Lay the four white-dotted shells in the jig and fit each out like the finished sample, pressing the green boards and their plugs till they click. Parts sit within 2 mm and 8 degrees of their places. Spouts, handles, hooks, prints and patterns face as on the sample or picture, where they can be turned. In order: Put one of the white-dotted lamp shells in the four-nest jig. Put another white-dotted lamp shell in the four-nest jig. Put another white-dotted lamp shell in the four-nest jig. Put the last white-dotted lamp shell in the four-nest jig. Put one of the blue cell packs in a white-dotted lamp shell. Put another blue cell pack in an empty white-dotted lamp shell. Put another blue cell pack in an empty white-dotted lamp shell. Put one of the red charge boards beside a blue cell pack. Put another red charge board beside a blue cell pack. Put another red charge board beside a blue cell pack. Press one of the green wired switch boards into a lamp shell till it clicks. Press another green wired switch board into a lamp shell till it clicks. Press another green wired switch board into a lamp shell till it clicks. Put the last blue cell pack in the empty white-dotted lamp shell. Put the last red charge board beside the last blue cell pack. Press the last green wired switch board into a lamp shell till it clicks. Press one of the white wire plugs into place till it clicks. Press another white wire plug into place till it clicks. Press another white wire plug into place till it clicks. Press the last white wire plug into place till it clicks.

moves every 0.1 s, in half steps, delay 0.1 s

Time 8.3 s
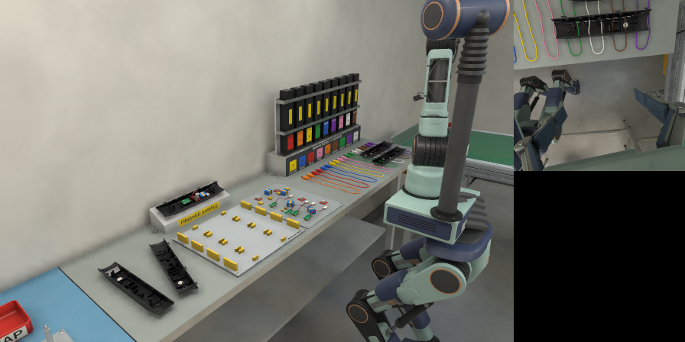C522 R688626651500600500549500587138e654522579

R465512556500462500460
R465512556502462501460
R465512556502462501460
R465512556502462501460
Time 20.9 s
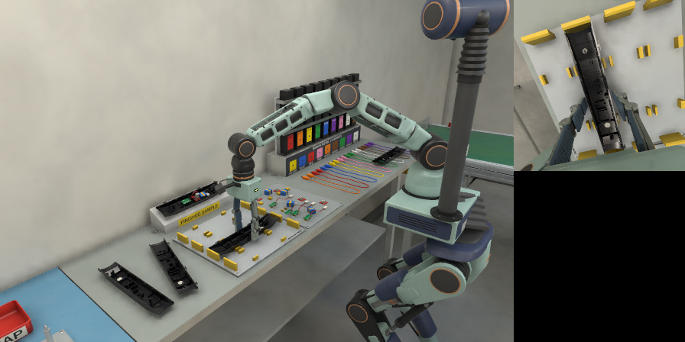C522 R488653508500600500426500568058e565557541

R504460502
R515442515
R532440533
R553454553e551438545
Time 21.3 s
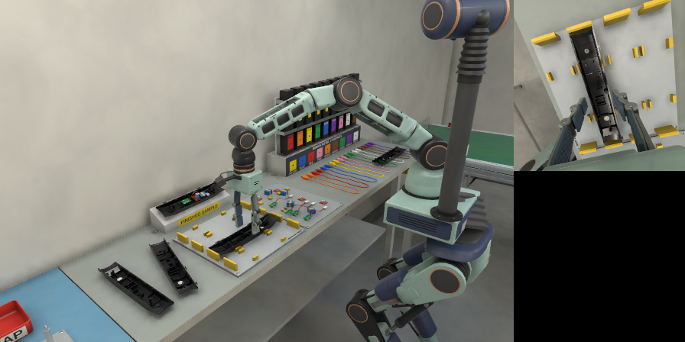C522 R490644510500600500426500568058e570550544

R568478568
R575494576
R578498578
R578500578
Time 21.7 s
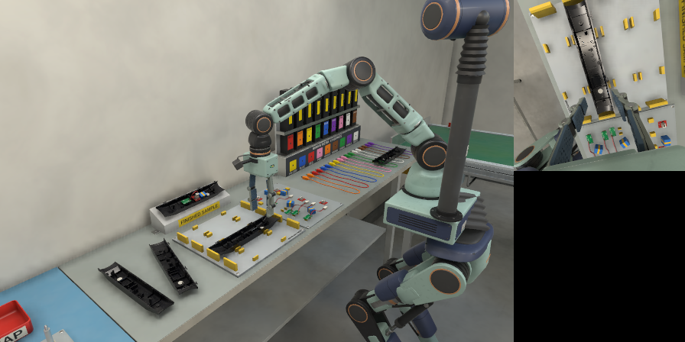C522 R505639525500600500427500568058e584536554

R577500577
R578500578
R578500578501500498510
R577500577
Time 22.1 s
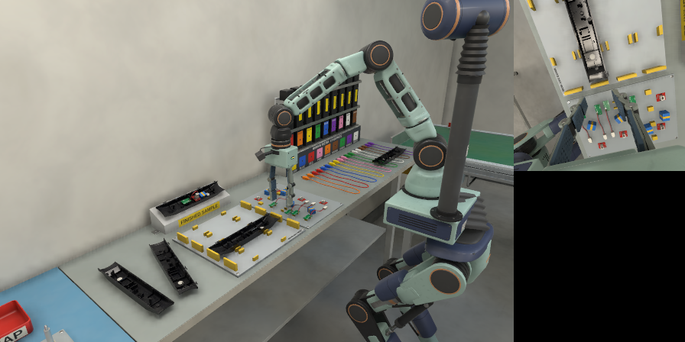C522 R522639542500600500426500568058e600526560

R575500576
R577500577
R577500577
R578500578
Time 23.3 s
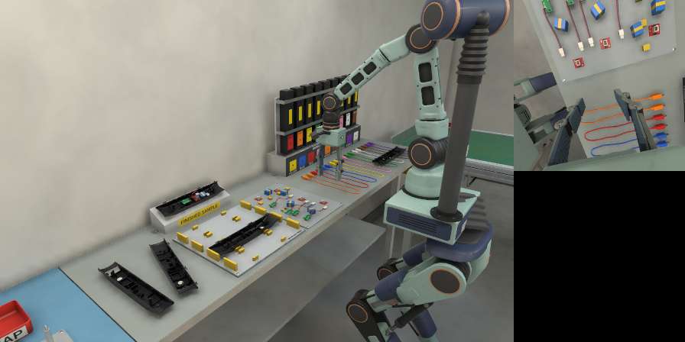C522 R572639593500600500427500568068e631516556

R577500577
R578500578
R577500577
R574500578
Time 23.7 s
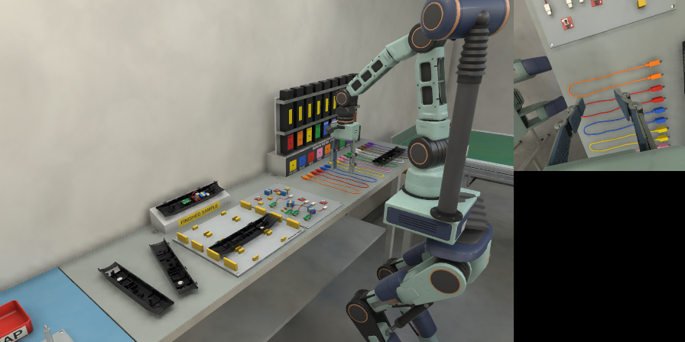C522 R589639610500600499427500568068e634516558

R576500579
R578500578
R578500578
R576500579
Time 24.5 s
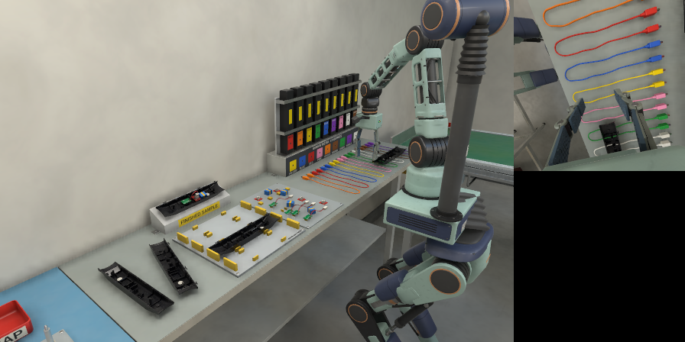C522 R623639644500600499427501568068e638520575

R577500577e526520553
R576500579
R577500577
R577500577
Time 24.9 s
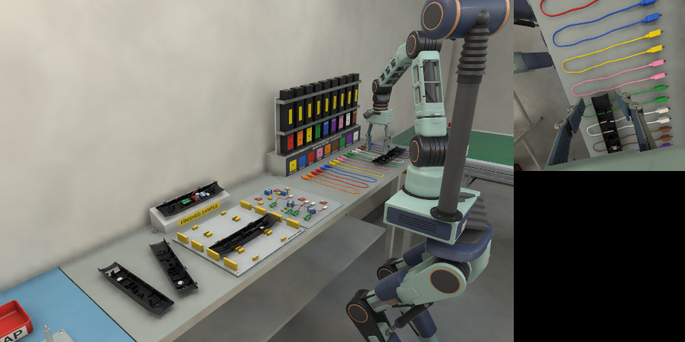C522 R639639661500600499427501568068e644525588

R578500578503502499500
R577504577
R569508571
R541508542
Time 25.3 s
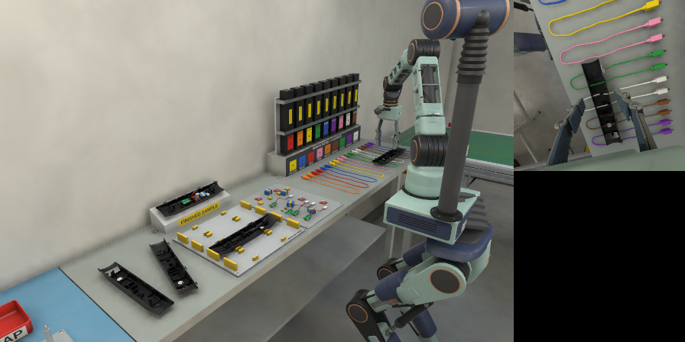C522 R656640678501600500428501569068e650534600

R513502514
hold
hold
R498500499500500500500
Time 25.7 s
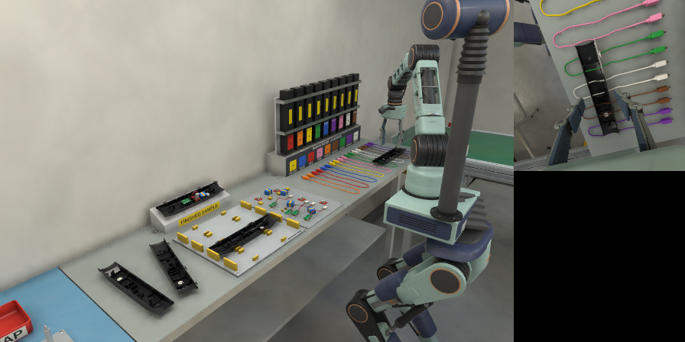C522 R659640681501600500428500569068e651535601

hold
R503510504
R510526510
R512532511
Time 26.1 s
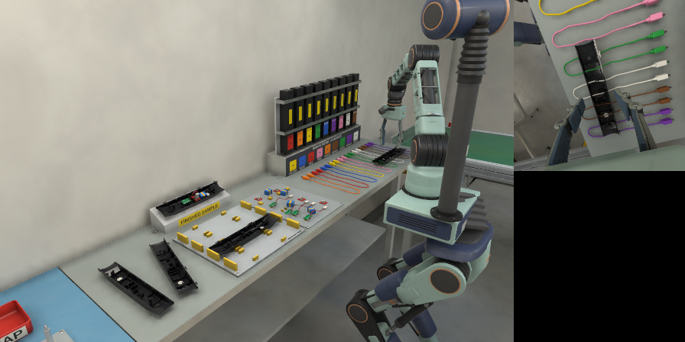C522 R660643682501600500428500569068e652536603

R508522506
R501508503
hold
hold
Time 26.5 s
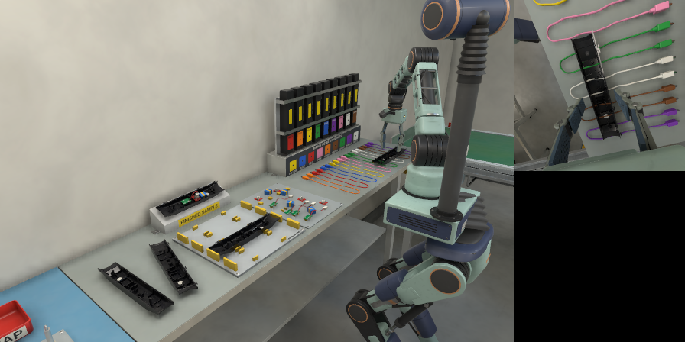C522 R661646683501600500428500569068e652538604

hold
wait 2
R500514500
R501528498
R502534501
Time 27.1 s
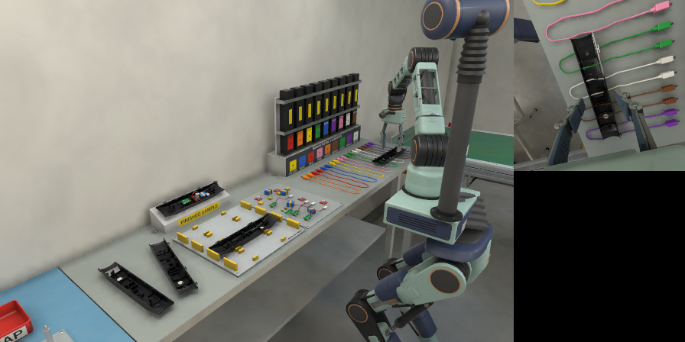C522 R661648683501600500427500569068e652539605

R500530500
R500526500
R500520500
R500510500
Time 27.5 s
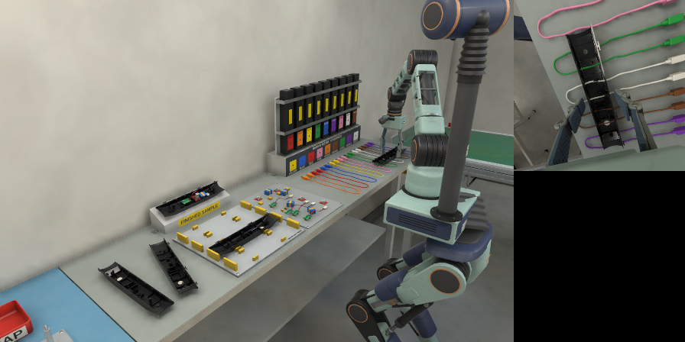C522 R661654683501600500427501569068e653541607

hold
hold
R500500500500500500473
hold
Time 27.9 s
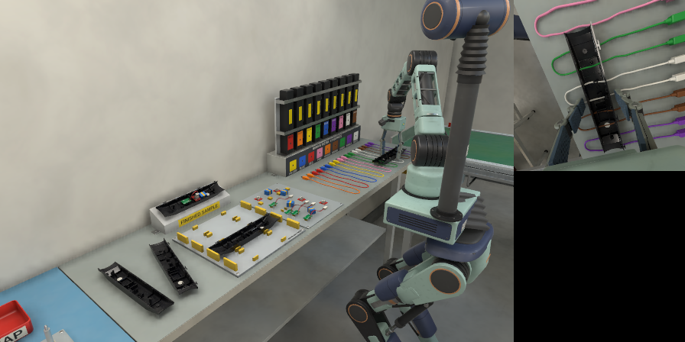C522 R661655683501600500427500569067e653541607

hold
hold
hold
hold
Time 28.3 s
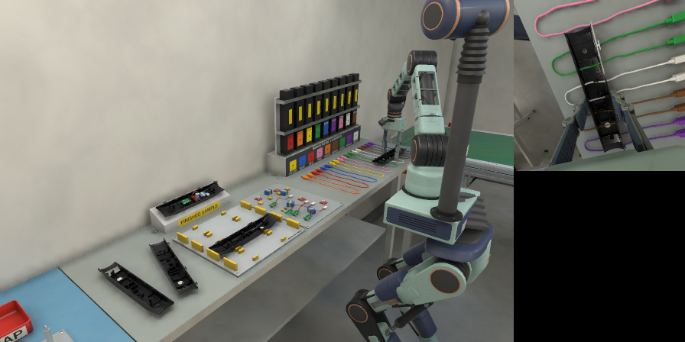C522 R661655683501600500427501569048e653541607

hold
R500500500500500500490
hold
hold
hold
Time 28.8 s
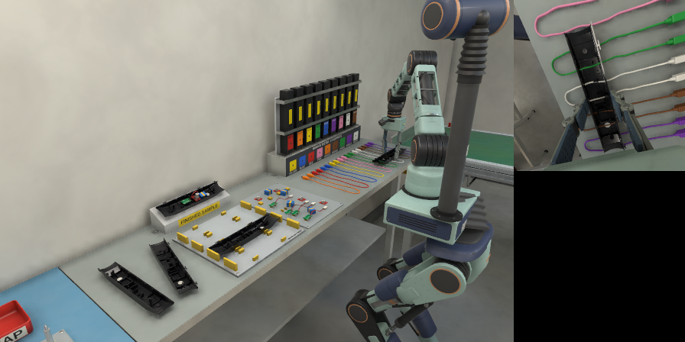C522 R661655683501600500428501569048e653541607

hold
R500484500
R500464500
R500442500
R500432500
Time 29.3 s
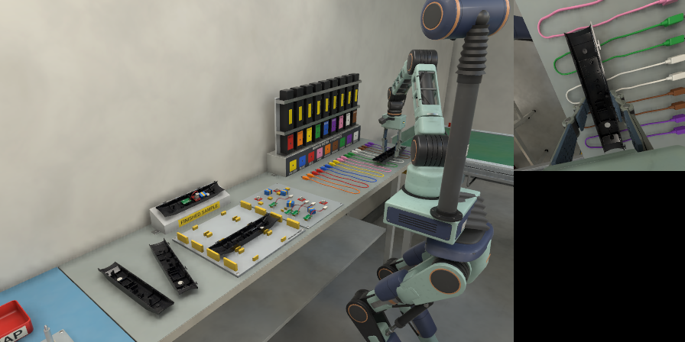C522 R661650683501600500428500569048e652538605

R500438500
R500456500
R500478500
R500494500
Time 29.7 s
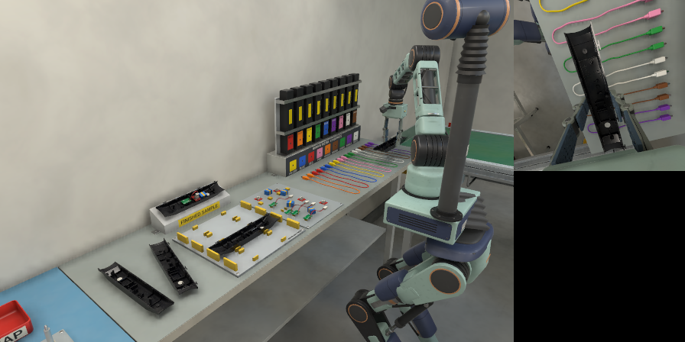C522 R661638683501600500428500569048e652536602

hold
hold
B500501500
B500503500
B499506500
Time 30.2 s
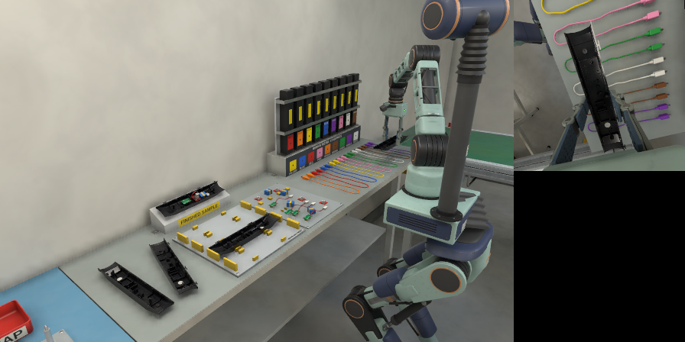C522 R661638683501600500428501569048e652536601

B499509500
B499512500
B499514500
B499517500
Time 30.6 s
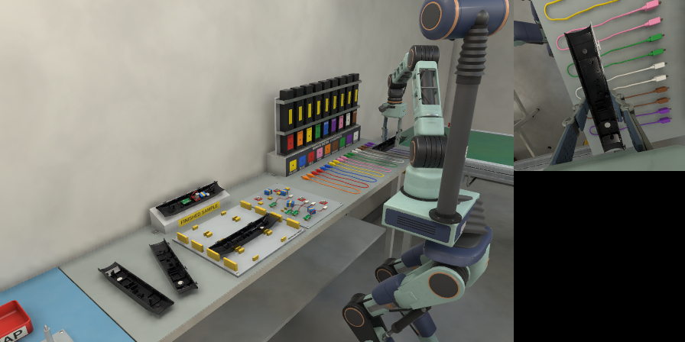C522 R658638679501600500428501569048e649536598

B499520500
B498523500
B498525500
B498527500
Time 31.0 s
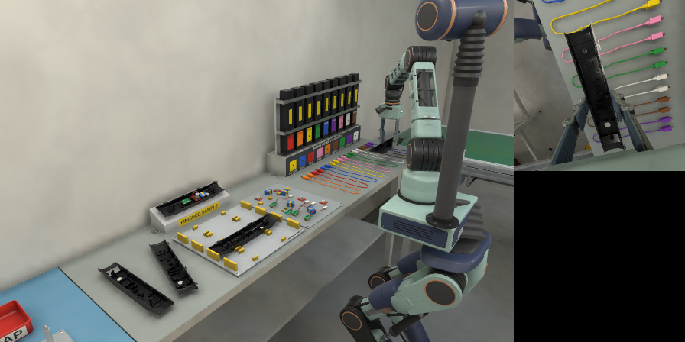C522 R652638671501600500428501569048e643536590

B498529500
B498531500
B498533500
B497535500
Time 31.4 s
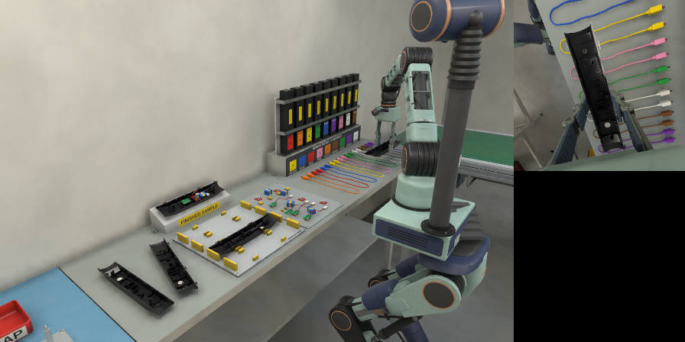C522 R644638661501600500428501569048e635536580

B497536500
B497537500
B497538499
B497539499
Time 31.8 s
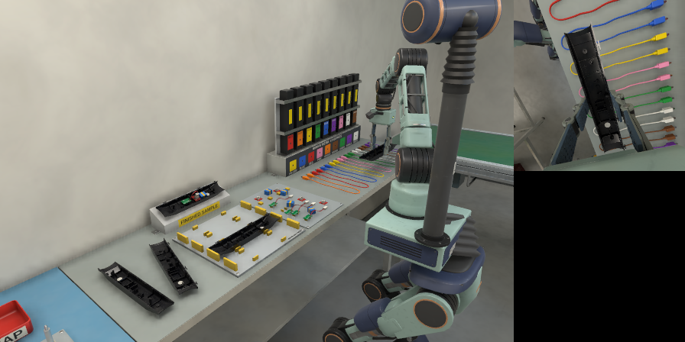C522 R634638648501600500428501569048e625536567

B497539500
B497540500
B497540500
B498540500
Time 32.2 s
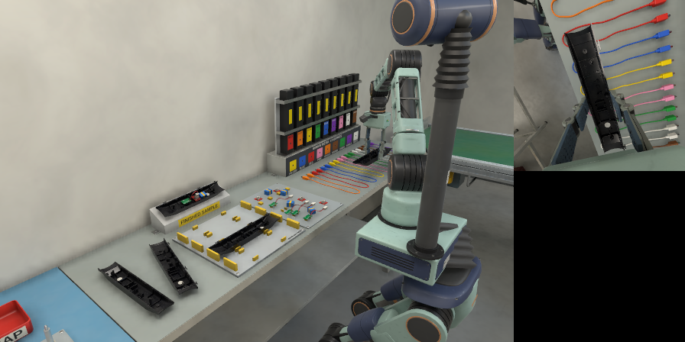C522 R624638634501600500428501569048e614536553

B498539500
B497539500
B497537500
B497536500
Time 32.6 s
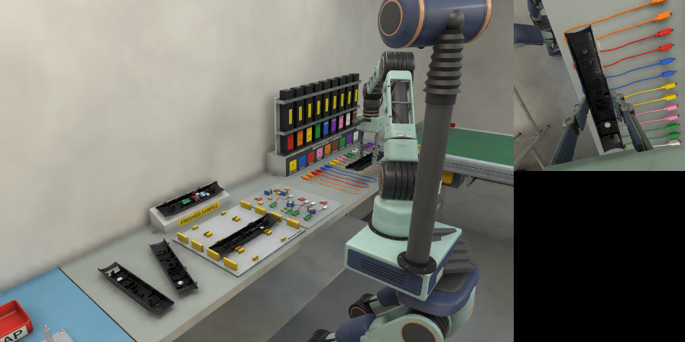C522 R613638621501600500428501569048e604536540

B497536500
B497534500
B498532500
B498530500
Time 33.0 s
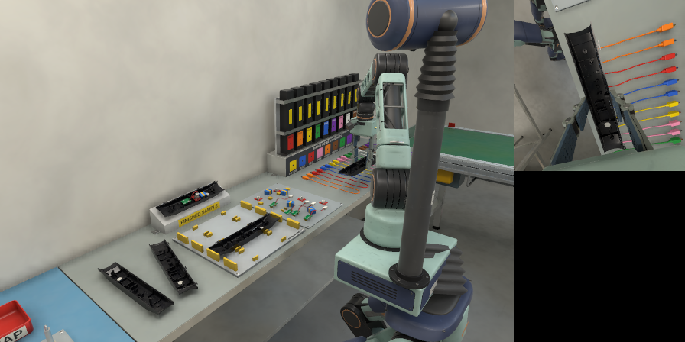C522 R604638609501600500428500569048e595536528

B498529500
B498526500
B498523500
B499521500
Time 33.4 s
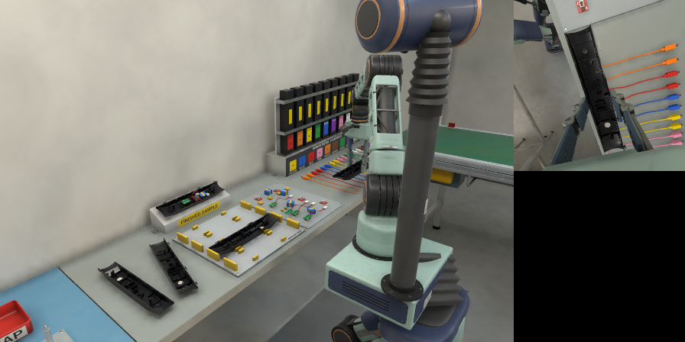C522 R597638600501600500428501569048e588536519

B499519500
B499516500
B499513500
B499510500
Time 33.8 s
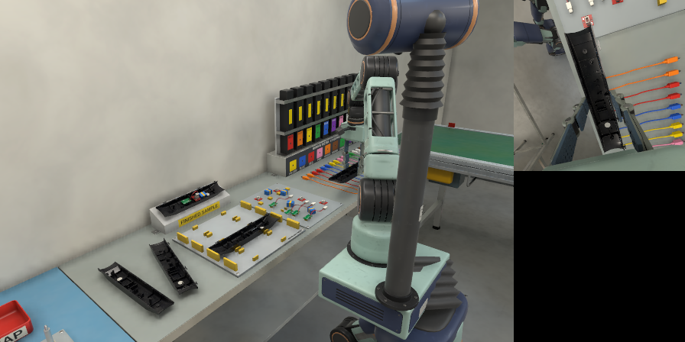C522 R593638594501600500428501569048e583536513

B499507500
B500504499
hold
hold
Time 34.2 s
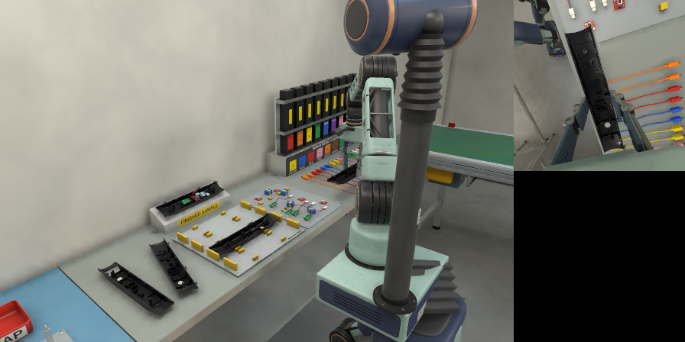C522 R592638593501600500428501569048e582536511

hold
hold
R487494486
R473490470
R451492447
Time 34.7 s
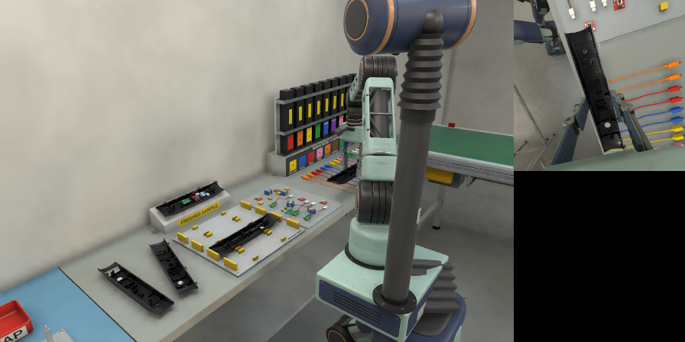C522 R590638591501600500428500569048e581533509

R435498431
R426500422
R427500420
R427502420
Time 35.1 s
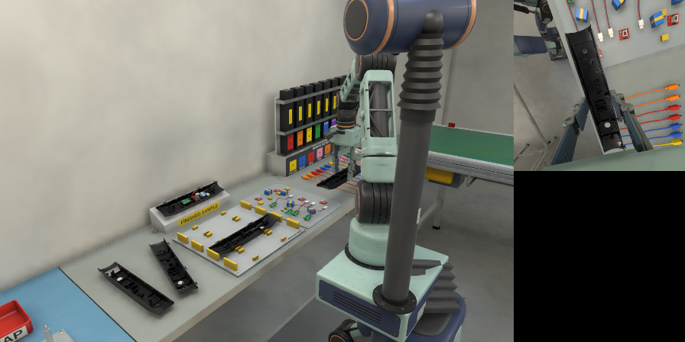C522 R574637574501600501428500569048e575525496

R427502420497498501500
R428500423
R428500423
R426500422
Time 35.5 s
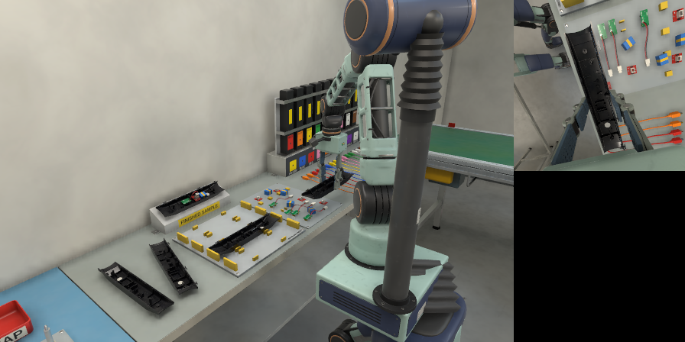C522 R560637559501600501427500569048e570519484

R427502420
R429502421
R427500420
R426500422
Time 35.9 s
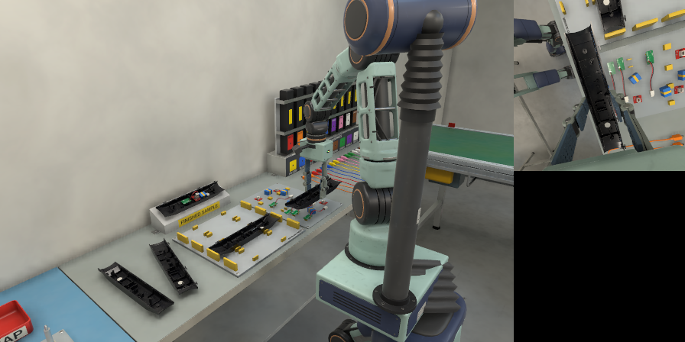C522 R544638541501600500427500569048e568516472

R428500423
R428502423
R426502422
R428500423
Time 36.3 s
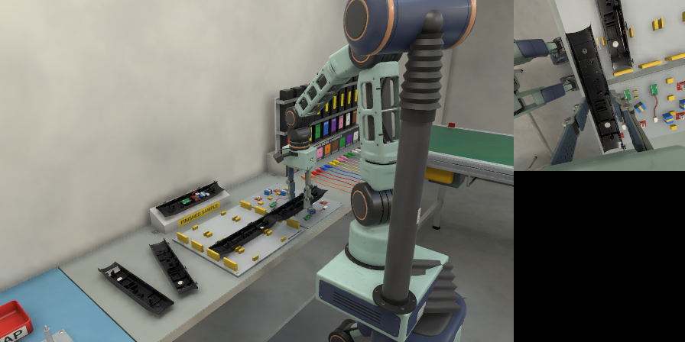C522 R528638524501600500427500569048e566515465

R427500420
R428500423499498502500
R428504423
R433512430
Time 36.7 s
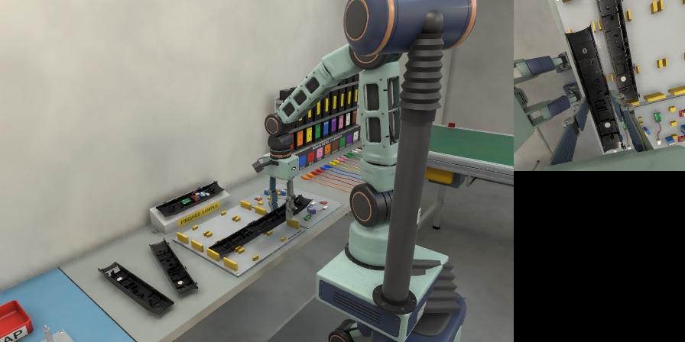C522 R513638507501600501427500568048e565515461

R443520440
R464530465
R488532489
R500524500
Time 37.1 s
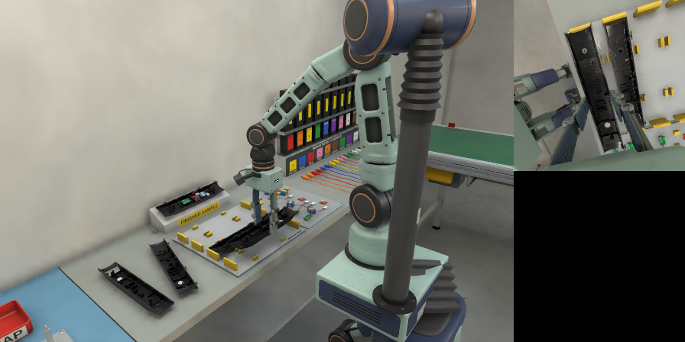C522 R503643497501600500427500568048e560516466

R502512501
hold
hold
hold
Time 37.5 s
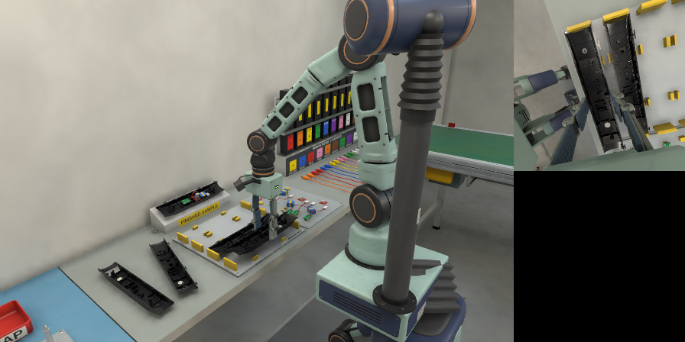C522 R503646497500600500427500568048e560516466

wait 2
R495508497
R492518494
R494524494
R499526497
R500524500
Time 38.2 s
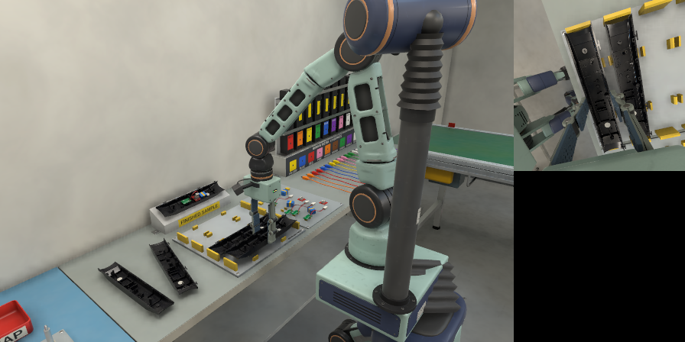C522 R502650496500600500427500568048e557517470

R500518500
hold
R500502500
hold
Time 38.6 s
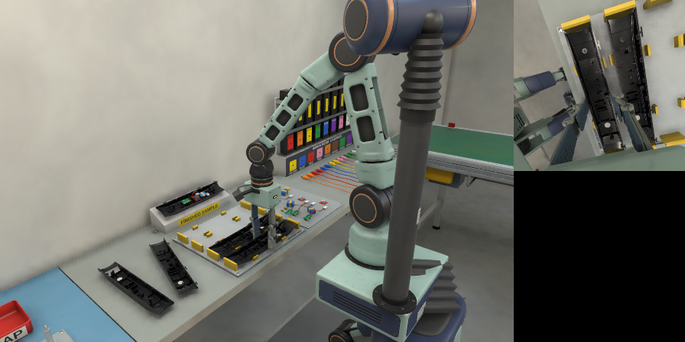C522 R502653496500600500427500568048e555517472

hold
R500500500500500500510
hold
hold
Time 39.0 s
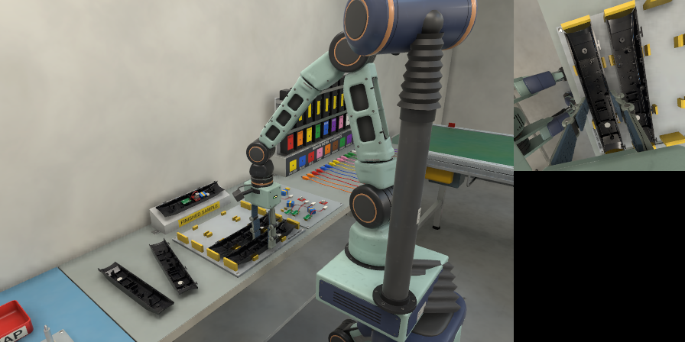C522 R502653496500600500427500568058e555517472

hold
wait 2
R500482500
R498460499
R486440492500508500500
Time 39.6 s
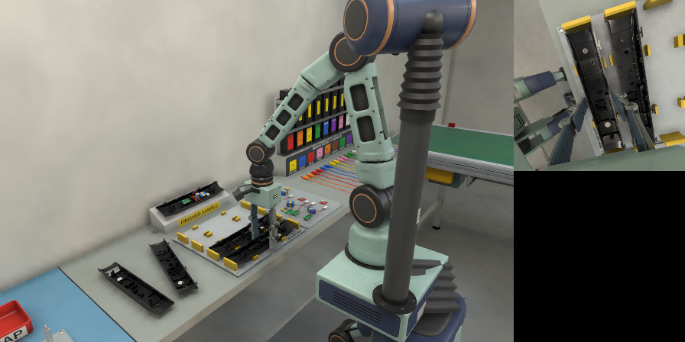C522 R502650496500600500427500568058e558517469

R468434483501516498500
R446452473501526498500
R432476466500534500500
R427494463500538500500
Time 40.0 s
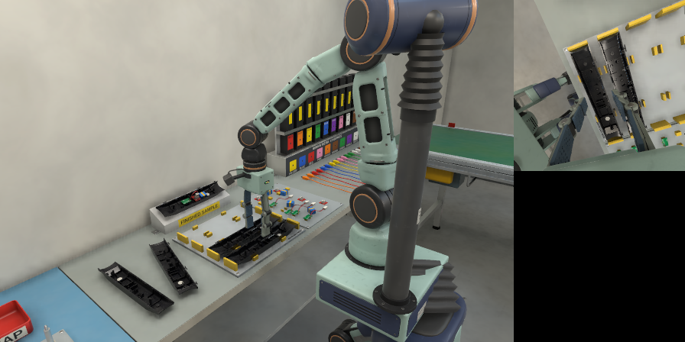C522 R493639491501600501437500578058e557516466

R424498459500538500510
R424500459499538502500
R423500461499538502500
R423502461499538502500
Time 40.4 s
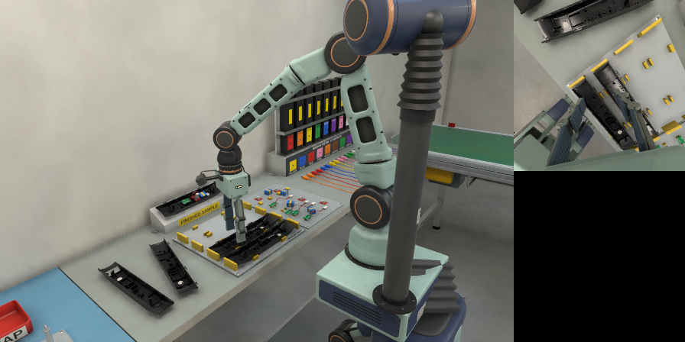C522 R475638482501600501465500594068e547519471

R425502462499538502500
R426500460499540502500
R426500460500538500500
R423500461500538500500
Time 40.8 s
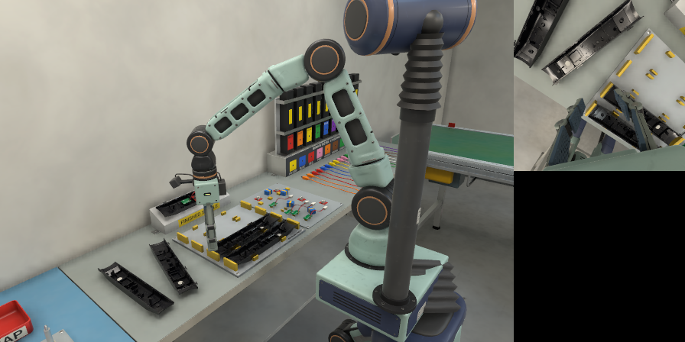C522 R461638475501600500490500599068e534525472

R423500461501538503500e445530500
R427500463501538503500e447530497
R428500461499538502500
R426500460499536502500
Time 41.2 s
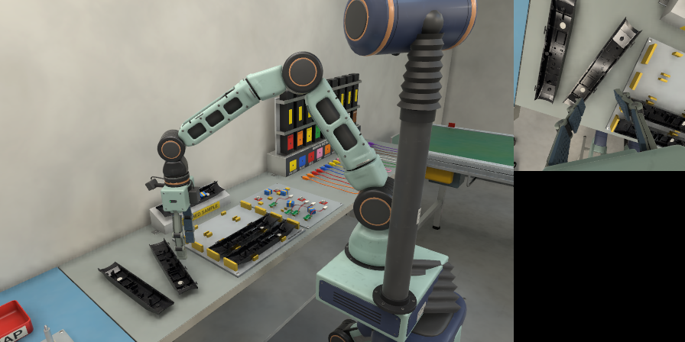C522 R444638466501600501519499598068e521532471

R424500459501538503500
R425502462501538503500
R425502462499538502500
R425508462500538500500
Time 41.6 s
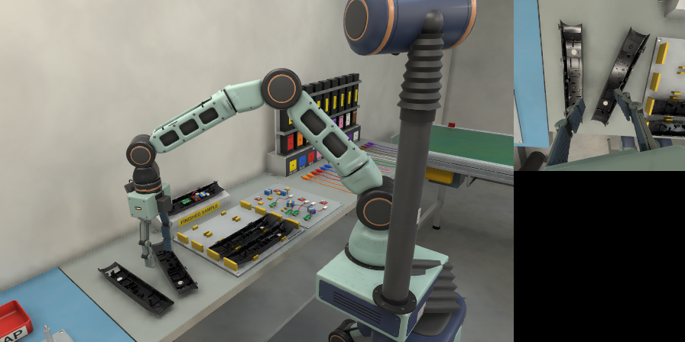C522 R428638457501600501546499589068e509541466

R429516464500534500500
R451530474501524503500
R477538488501512503500
R494528499
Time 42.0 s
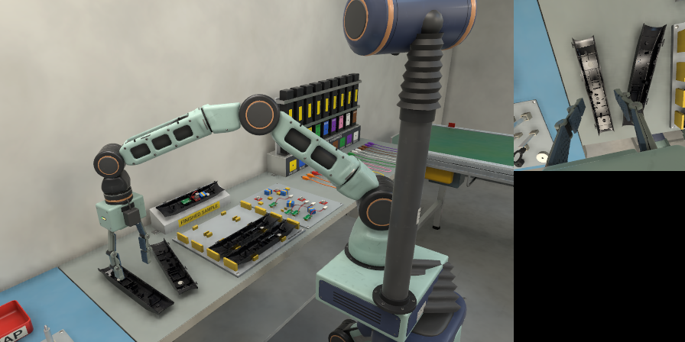C522 R416643451501600501564499577068e499552461

R497514501
R500504500
hold
hold
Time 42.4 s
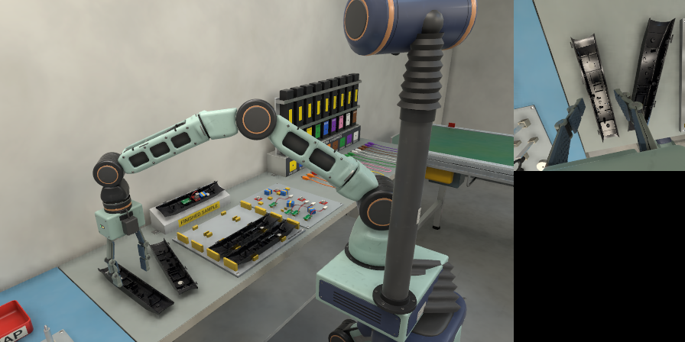C522 R415646451500600501564499577068e499552461

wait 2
R500514500499502502500
R501528498
R501534498500502500500
R501530498
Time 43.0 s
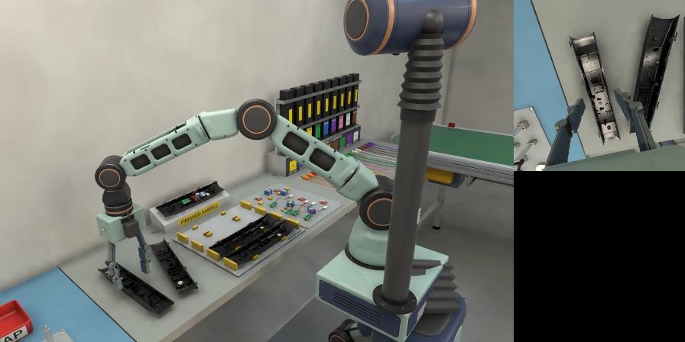C522 R415650450500600500565500576068e498553461

R500526500
R499518502
R500510500
hold
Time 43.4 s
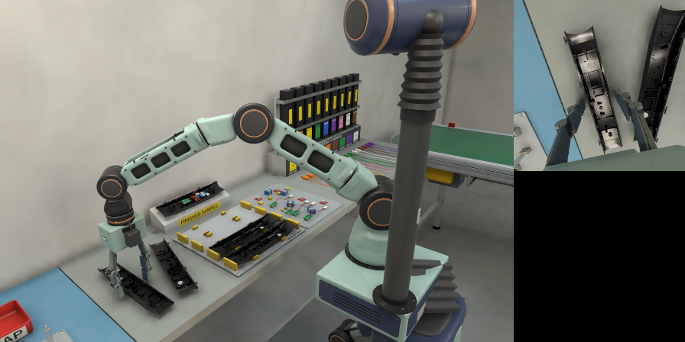C522 R415655450500600501565500576068e497554461

hold
hold
R500500500500500500473
hold
hold
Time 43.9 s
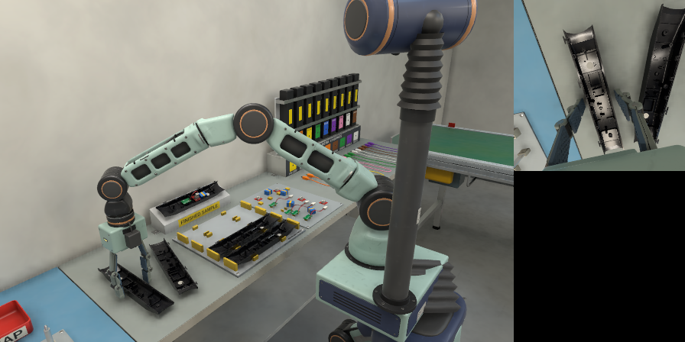C522 R415655450500600501565500576064e497554461

hold
hold
hold
hold
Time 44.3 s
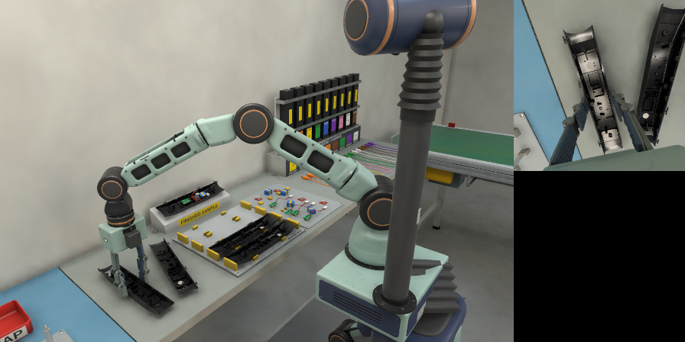C522 R415655450500600501565500576048e497554461

R500500500500500500490
hold
hold
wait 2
R500482500
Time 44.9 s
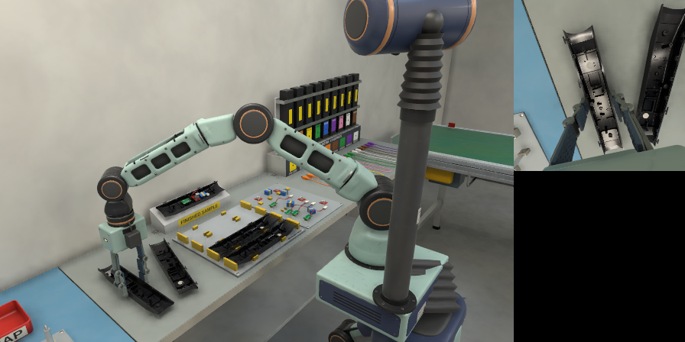C522 R415655450500600501565500576048e497554461

R500462500
R500438500
R503426504500504500500
R518434521500514500500
